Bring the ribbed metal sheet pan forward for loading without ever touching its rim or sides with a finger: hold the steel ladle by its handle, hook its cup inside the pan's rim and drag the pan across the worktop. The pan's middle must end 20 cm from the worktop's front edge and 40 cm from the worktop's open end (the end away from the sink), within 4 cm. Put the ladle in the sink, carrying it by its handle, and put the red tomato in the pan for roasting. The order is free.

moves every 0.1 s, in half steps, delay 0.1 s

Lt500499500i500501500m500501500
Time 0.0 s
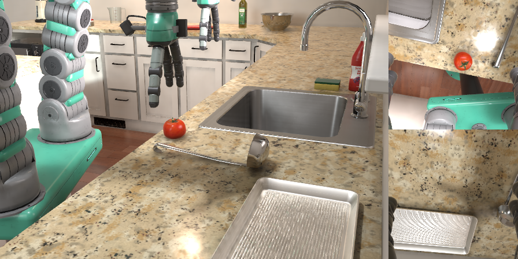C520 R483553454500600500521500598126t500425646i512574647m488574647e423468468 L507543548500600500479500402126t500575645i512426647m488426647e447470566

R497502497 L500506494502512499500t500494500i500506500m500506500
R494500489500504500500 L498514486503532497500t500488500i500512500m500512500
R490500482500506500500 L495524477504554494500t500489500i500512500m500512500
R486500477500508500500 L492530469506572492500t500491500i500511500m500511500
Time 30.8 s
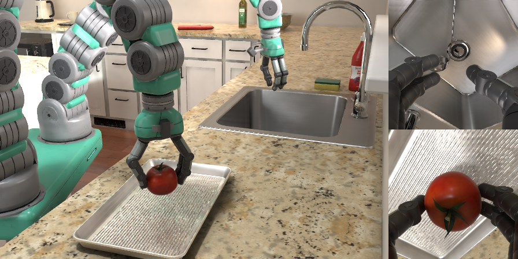C520 R480597442500600501593500538054t500464645i512534647m488534647e438485468 L560584585511599505462500593029t500524646i512477647m488477647e490500585

R498538501
R500518500
R501506502
hold
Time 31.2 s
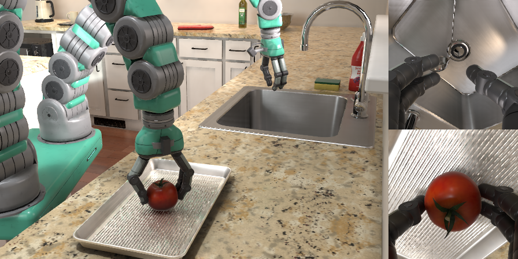C520 R480603442500600500593500538054t500464645i512534647m488534647e442489466 L560584585511599505462500593029t500524646i512477647m488477647e490500585

hold
Rt500509499i500494499m500494499
Rt500503500i500498500m500498500
Rt500499500i500501500m500501500
Rt500499500i500501500m500501500
Rt500498500i500502500m500502500
Rt500498500i500502500m500502500
Rt500495500i500506500m500506500
Rt500494500i500507500m500507500
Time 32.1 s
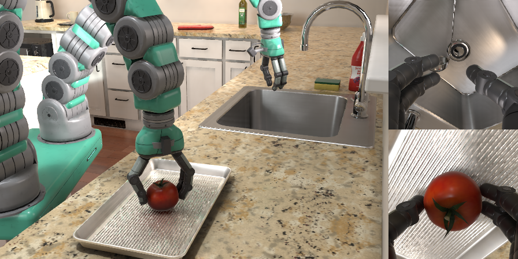C520 R480603442500600500592500538060t500460646i512538647m488537647e442489466 L560584585511599505462500593029t500524646i512477647m488477647e490500585

Rt500496500
hold
R500496500t500498500i500503500m500503500
R500478500t500494500i500506500m500506500
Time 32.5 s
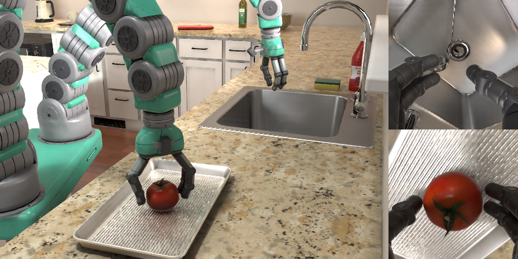C520 R480603442500600500592500538071t500456646i512544647m488543647e442489466 L560584585511599505462500593029t500524646i512477647m488477647e490500585

R500454500
R500424500e472468524
R499404498
R499394498
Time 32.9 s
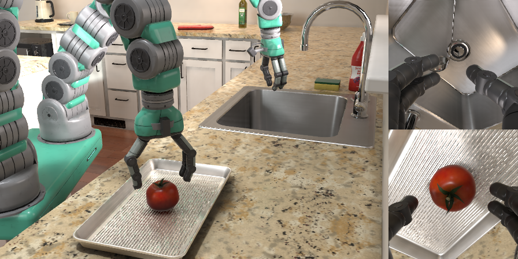C520 R480591442500600500592500538082t500450646i512549647m488549647e438485469 L560584585511599505462500593029t500524646i512477647m488477647e490500584

R502400499
R500424500501502502500
R502450499
R498476501
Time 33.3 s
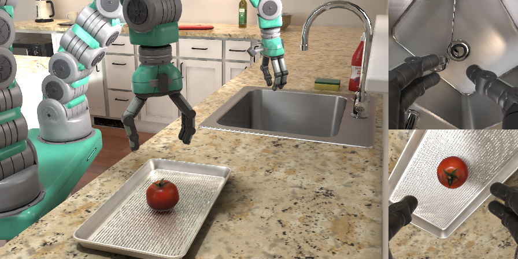C520 R480574442501600500593499538082t500450646i512549647m488549647e431477472 L560584585511599505462500593029t500524646i512477647m488477647e490500584

hold
hold
hold
hold
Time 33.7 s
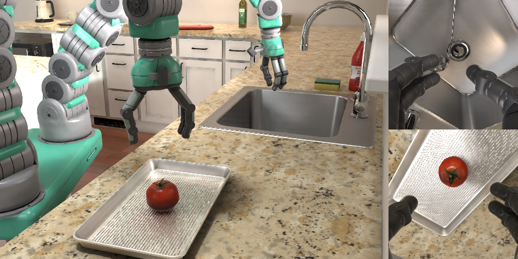C520 R480571442500600500593500537082t500450646i512549647m488549647e430476472 L560584585511599505462500593029t500524646i512477647m488477647e490500585

hold
hold
hold
hold
